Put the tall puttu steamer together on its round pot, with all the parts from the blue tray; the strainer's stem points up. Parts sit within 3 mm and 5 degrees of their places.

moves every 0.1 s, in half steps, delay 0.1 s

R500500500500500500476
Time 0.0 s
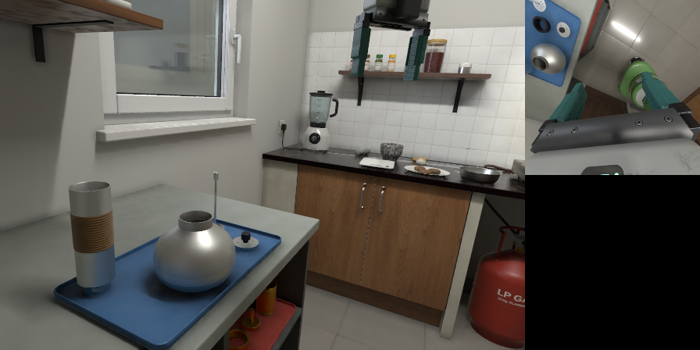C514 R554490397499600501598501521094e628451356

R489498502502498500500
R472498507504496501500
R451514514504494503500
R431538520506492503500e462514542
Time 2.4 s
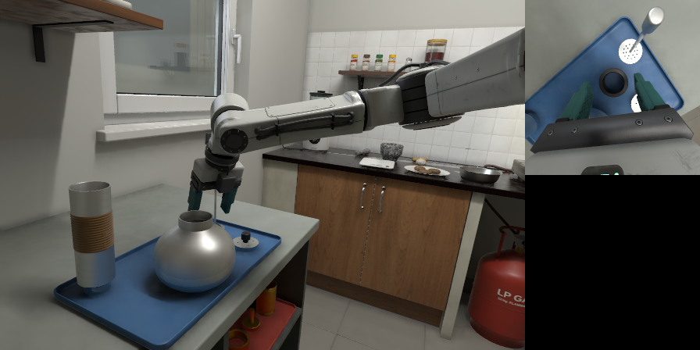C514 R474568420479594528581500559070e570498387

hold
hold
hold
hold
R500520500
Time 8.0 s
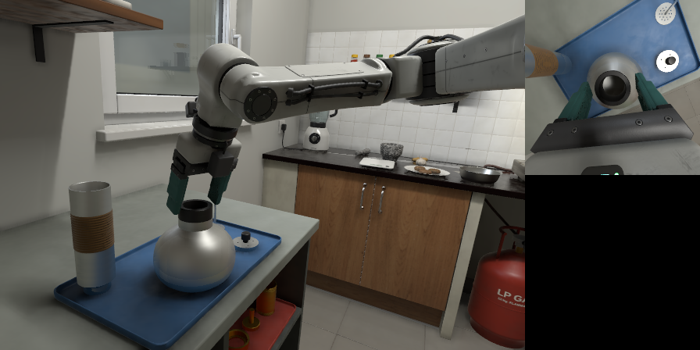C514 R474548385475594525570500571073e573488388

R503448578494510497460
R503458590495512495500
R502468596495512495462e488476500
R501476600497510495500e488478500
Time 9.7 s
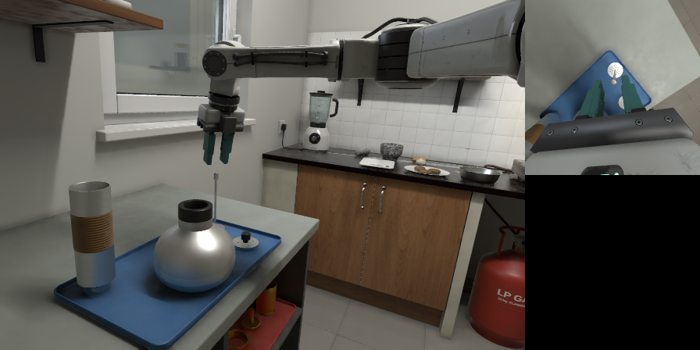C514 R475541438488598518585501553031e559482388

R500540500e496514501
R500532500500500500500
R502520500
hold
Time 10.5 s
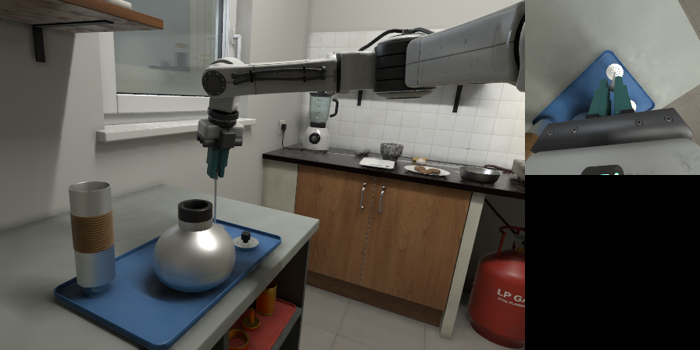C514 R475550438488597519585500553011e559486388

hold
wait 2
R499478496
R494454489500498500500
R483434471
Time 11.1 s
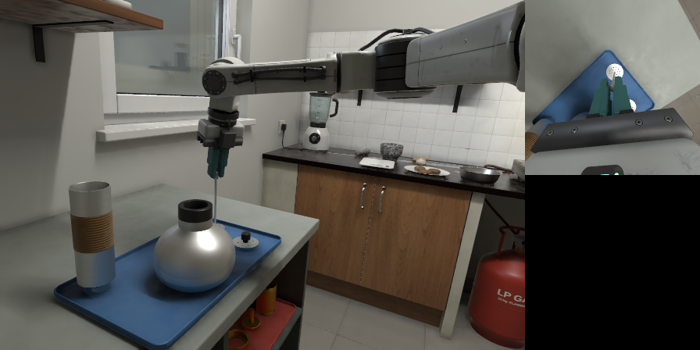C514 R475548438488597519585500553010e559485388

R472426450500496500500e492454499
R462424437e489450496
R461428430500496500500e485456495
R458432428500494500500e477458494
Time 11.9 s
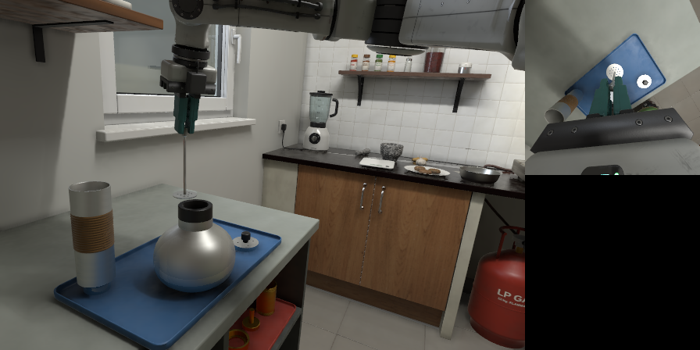C514 R461519413487597519582500558010e553468387

R453442421
R455444419500496500500
R453448419500496500500
R451452418500496500500e449468477
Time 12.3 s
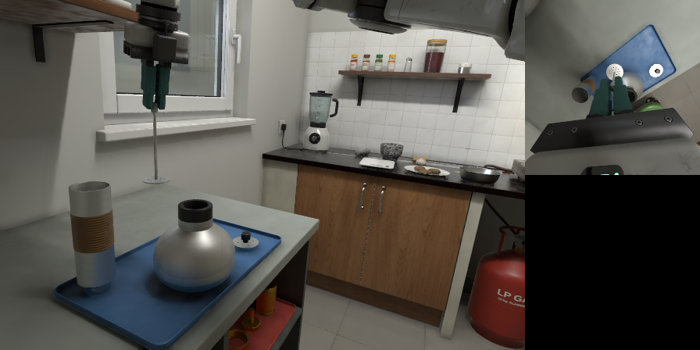C514 R451507396486597518580500561010e545461383

R452458416500496500500e448468475
R452468416500494500500e448474473
R455482421e450484475
R468502442500498500500
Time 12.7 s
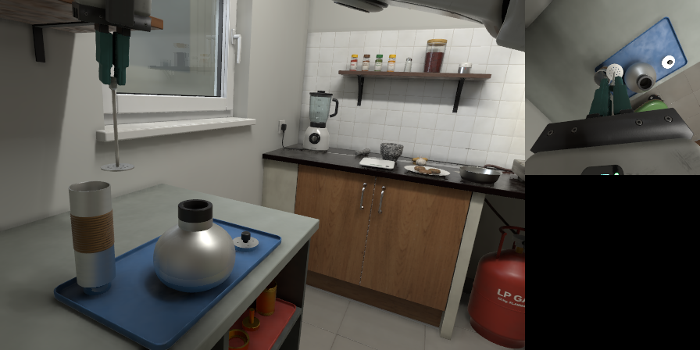C514 R441499379486597518577500563010e534455378

R482518466500498500500
R492518486
hold
R500500498
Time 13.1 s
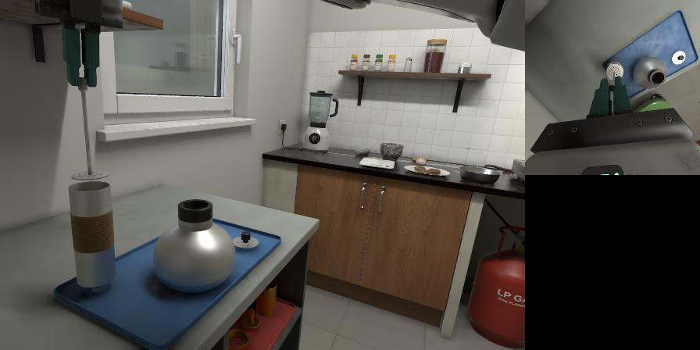C514 R436501370486597517577500564010e528455376

hold
hold
R502506500
R502514500
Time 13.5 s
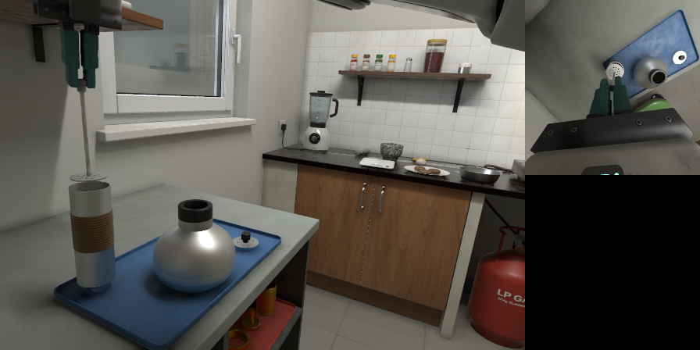C514 R436501370486597517577500564010e528455376

R500520500
R500520500
R500526500
R500532500
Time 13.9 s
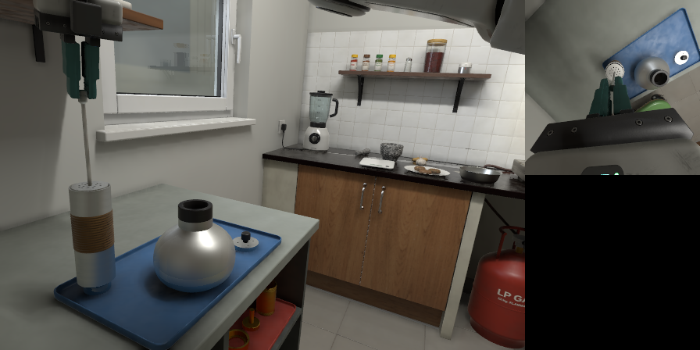C514 R436505370486597518577500564010e528458377

R500548500e503520507
R502562500e503528509
R502582500e502540511
R500594500e498548510
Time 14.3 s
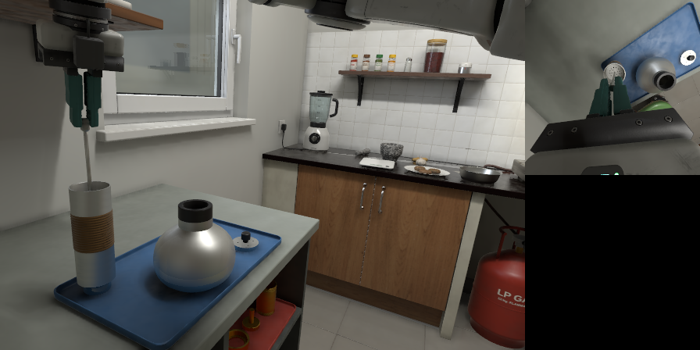C514 R436517370486597517577500564010e528462378

R500596500e500554510
R500588500e499552508
R500570500e501542506
R500550498e498526502
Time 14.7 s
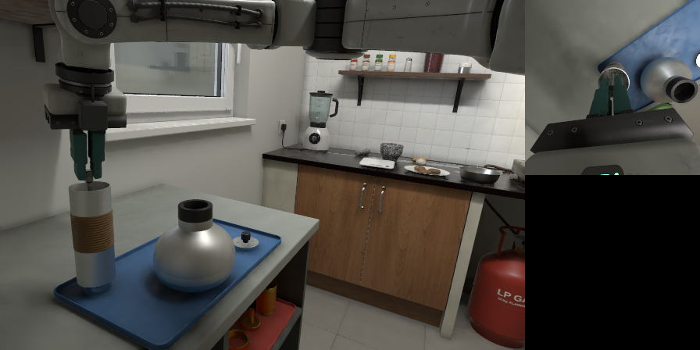C514 R436537370486597517577500564010e528473380

R500534498
R502526500
R500512500
R500504500
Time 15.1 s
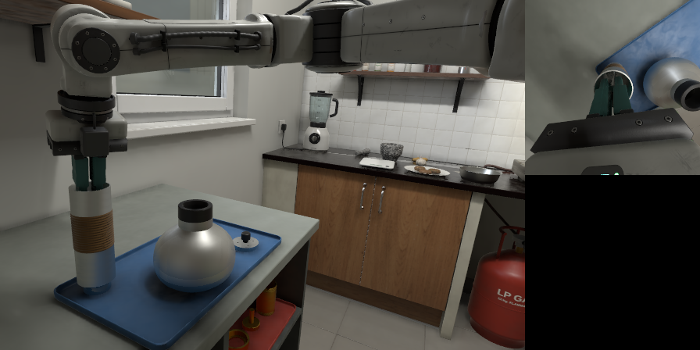C514 R436544370486597517577500564010e527478380

hold
hold
R500504500500500500510
R500504500500500500506
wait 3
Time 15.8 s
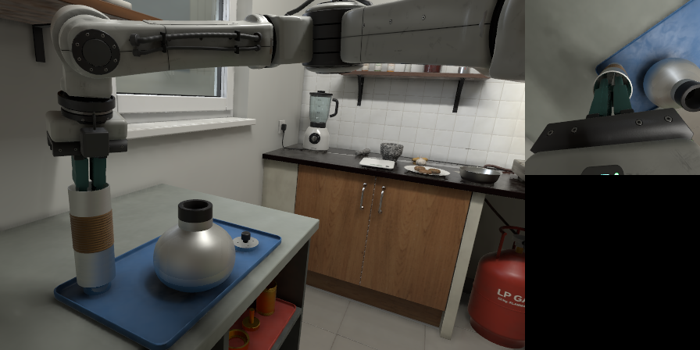C514 R436544370486597518577500564015e527478380

hold
R500484500
R500462500
R508444503
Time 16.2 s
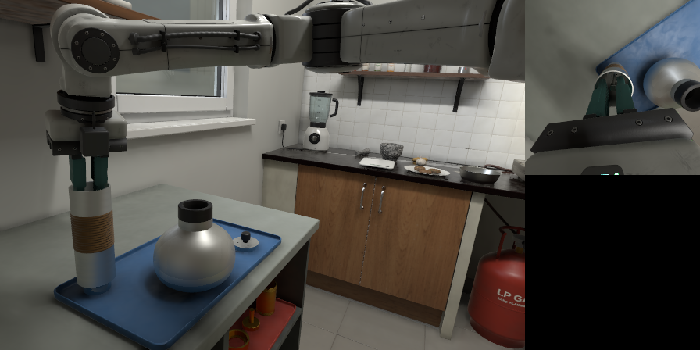C514 R436542370486597517577500564016e527478380

R516438511502500502500
R534448528505500505523e544468514
R559470547507500505500e571476523
R579494560507500505500e591488526
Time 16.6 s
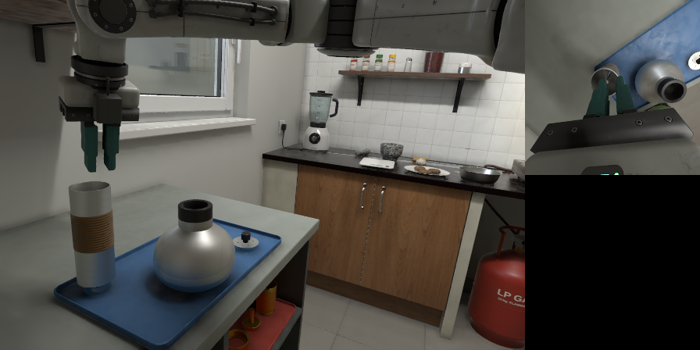C514 R441531374483597520576500564016e532472382

R584512565507500507500
R584524565509500508500
R584532563509500508500
R582536563509500508500
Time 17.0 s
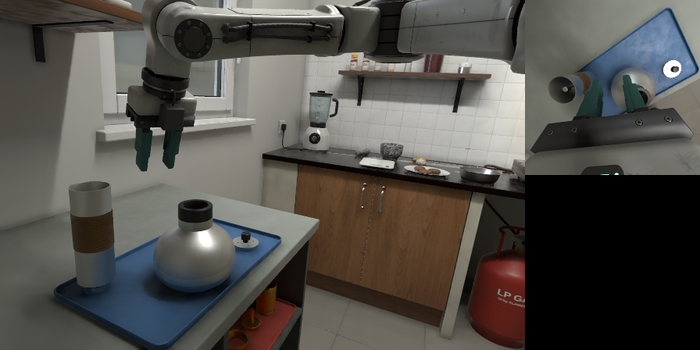C514 R458534388478594526577500564039e553472387

R580540563507500505500e599524503
R579546560509500506500e594526498
R577550558509500508500
R575556558509500508500
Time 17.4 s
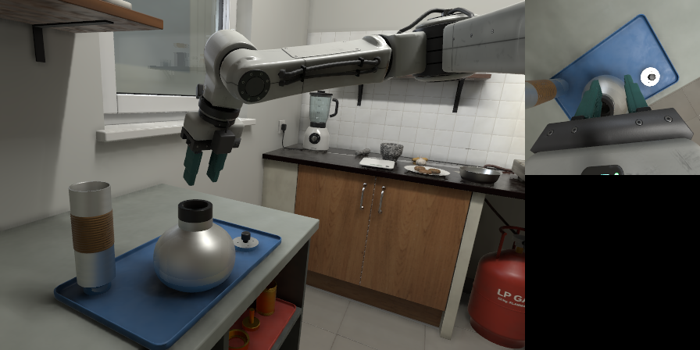C514 R476543401474591532576500564039e574478388

R572562555509500508500
R564568552509500508500
R557574545507500507500
R543572534507500505500
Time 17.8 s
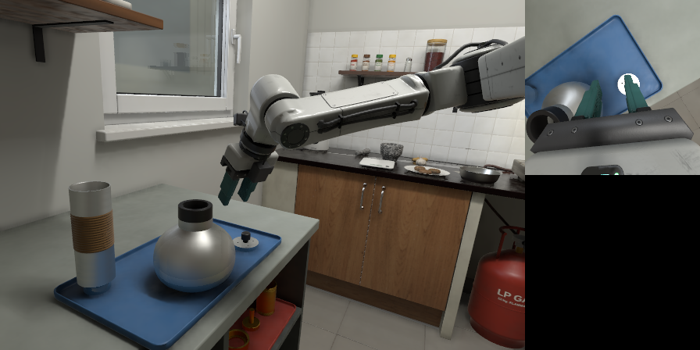C514 R490557412469587537576500565039e591489385

R525562519506502503500
R511542508504500503500
R504518503
hold
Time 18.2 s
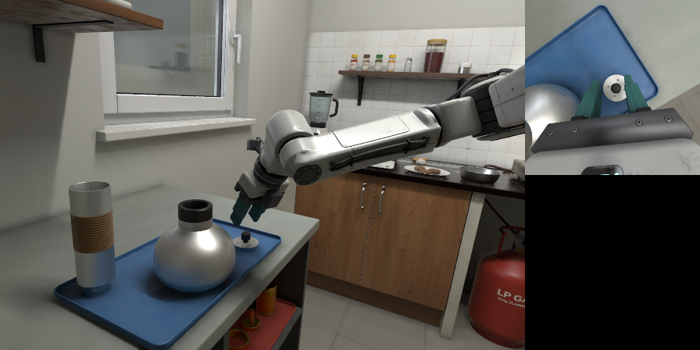C514 R495568416466585540576500564039e597499381

R500500500
hold
R500502500
R500518500
R500536500500502500484
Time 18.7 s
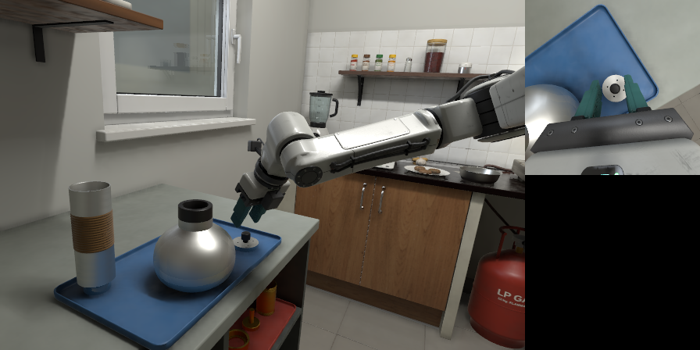C514 R495569416466585540576500565039e598500381

R502544500
R500540500
R500524500
hold
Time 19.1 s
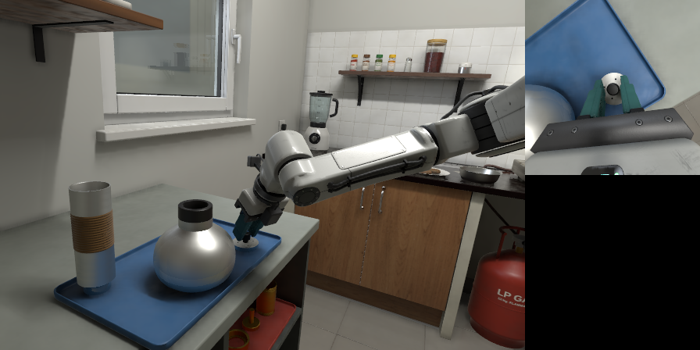C514 R495577416467585540577500564024e597506380

hold
R502500498500500500476
hold
hold
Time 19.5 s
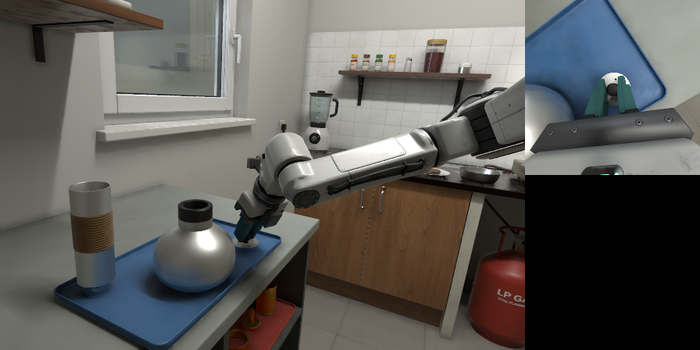C514 R495578416467585540577500564019e597506380

hold
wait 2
R498478500500498500500
R494452499500496500500
R481426495500494500500
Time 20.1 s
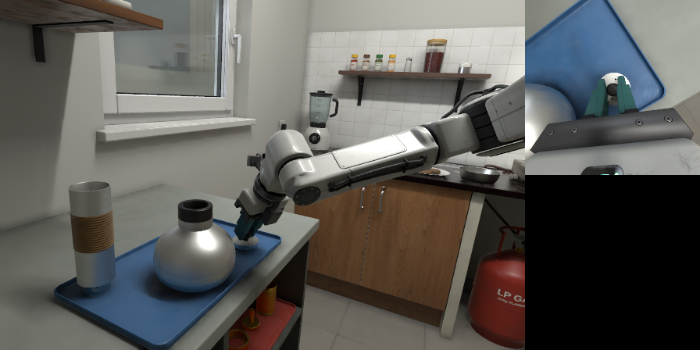C514 R495575416466585540576500565019e597505380

R466414488500492500500
R450412481500490500500
R439418475500488500500
R431424468500488500500
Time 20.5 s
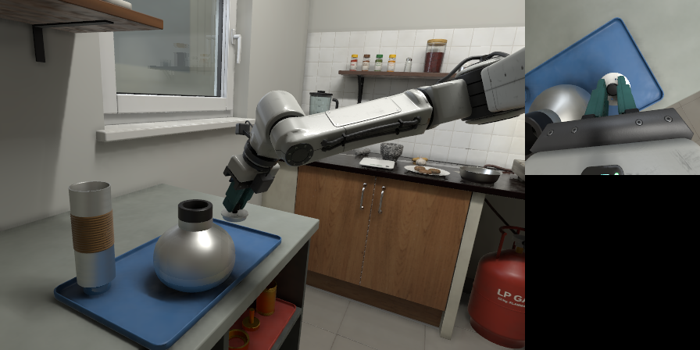C514 R487557413464585538572500569019e593493384

R427428463500488500500
R424434458500490500500
R423440454500490500500
R421446450500488500500
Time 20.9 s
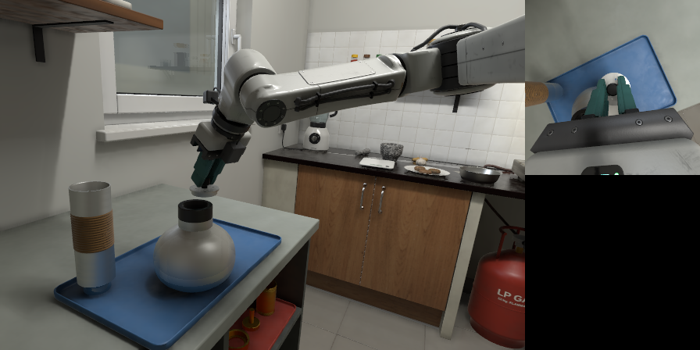C514 R471543405461585534566500575019e581483387

R422448446500488500500
R423452440500490502500
R426456436500490502500
R427462432502488500500
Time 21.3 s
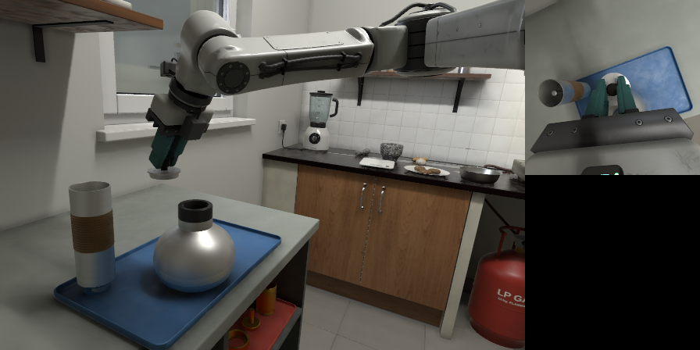C514 R455533393458585531560500580019e566477388

R427466428502488500500e422474491
R432476425500490500500
R440488425500490500500
R456504439500492500500
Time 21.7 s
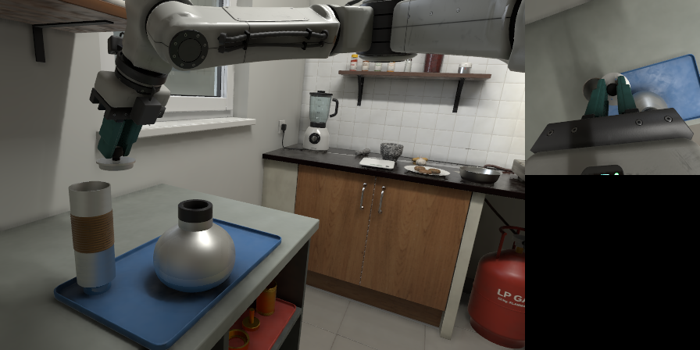C514 R440527378456585528553500585019e550472387

R474516461500494502500
R489514482
R497506493500498500500
R500500500
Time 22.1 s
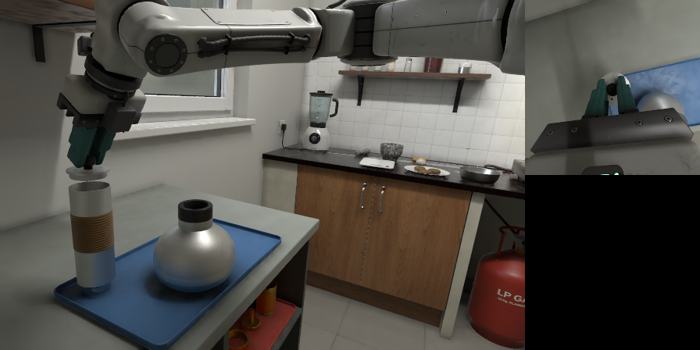C514 R434529370454585526550500587019e542474385

hold
hold
hold
R502506500
R502514500
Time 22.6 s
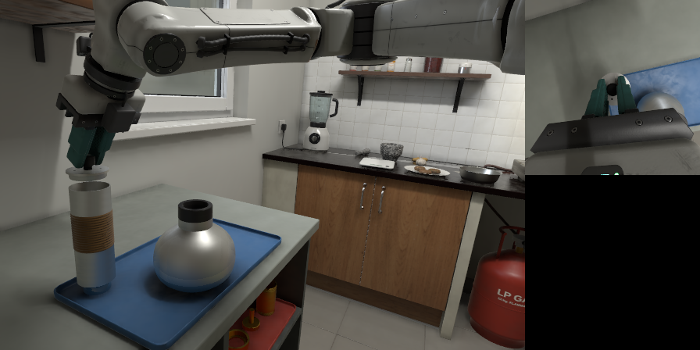C514 R434529371454585526550500587019e542474385

R500520500
R500522500
R500520500
R500516500
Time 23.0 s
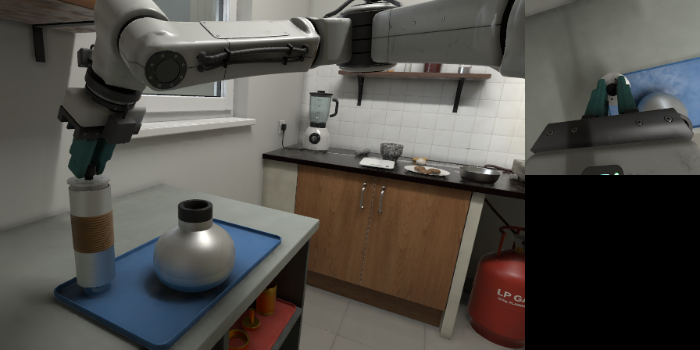C514 R434533371455585526550500587019e541477385

R500510500
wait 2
R500502500500500500540
R500502500500500500540
R500502500500500500540
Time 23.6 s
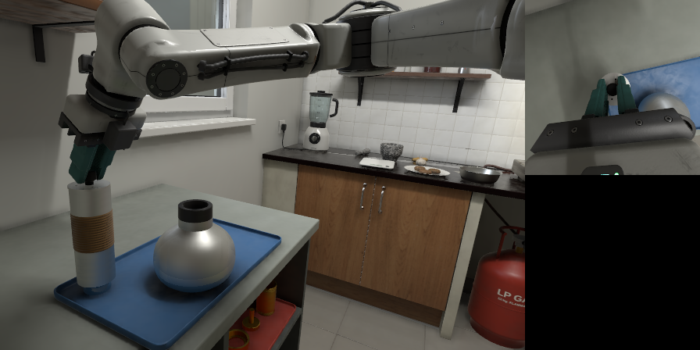C514 R434535371454585526550500587019e541478385

R500502500500500500540
R500500500500500500540
R502498500500500500540
R500498500500500500535
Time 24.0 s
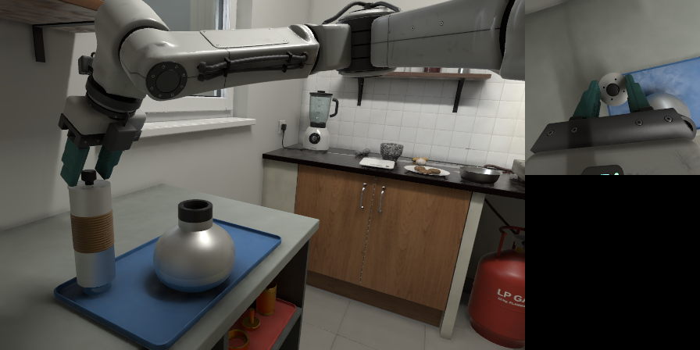C514 R434535371454585526550500587048e541478385

hold
hold
hold
hold
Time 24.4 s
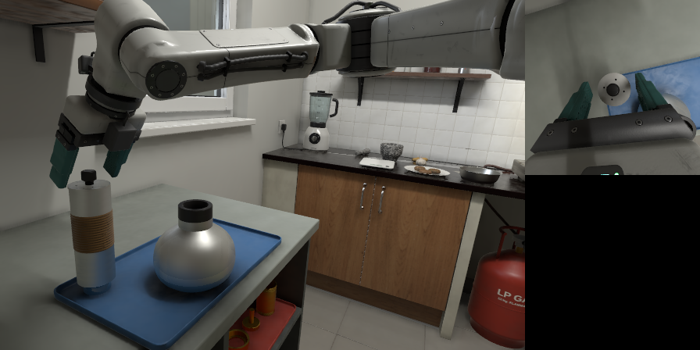C514 R434535371454585526550500587077e541478385

hold
R504508499502500502500
R507522497503500507500
R511534494506500511500
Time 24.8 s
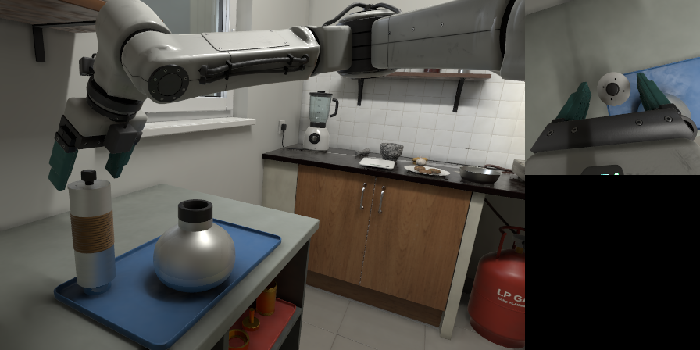C514 R435537371453584527550500587078e542479386

R514538490509500516500
R512544492508500514500e520548503
R507552495e508546499
R502554498502500502484e504536499
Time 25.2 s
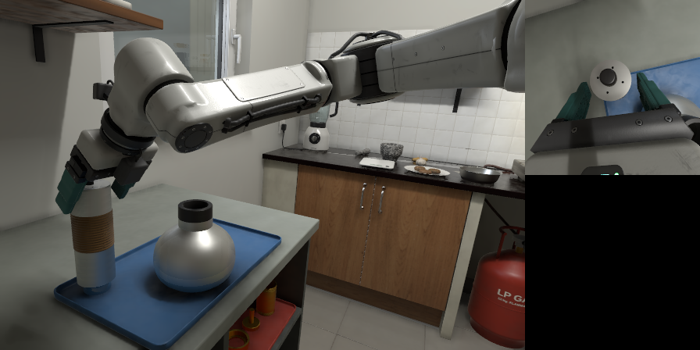C514 R437545369446578531550500587078e546488387

R500548498e502530498
R500530500e500522498
R500512500
hold
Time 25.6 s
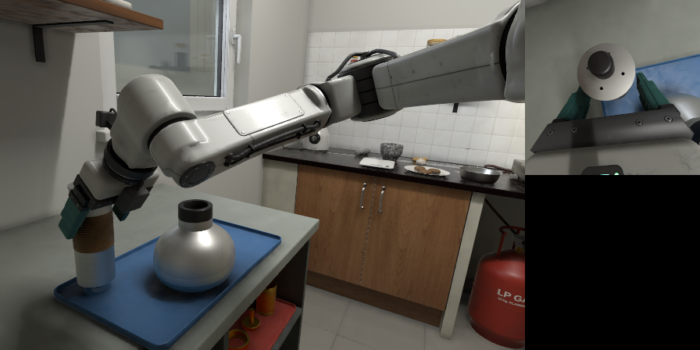C514 R437554369446578531550500587072e546495386

hold
R500500500500500500485
hold
hold
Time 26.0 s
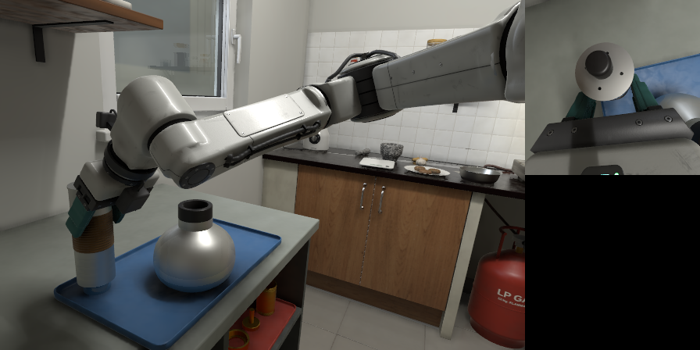C514 R437554369446578532550500587057e546495386

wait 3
R502474498500498500500
R504446501500496500500
R513414504500492500500
R525398508500490500500
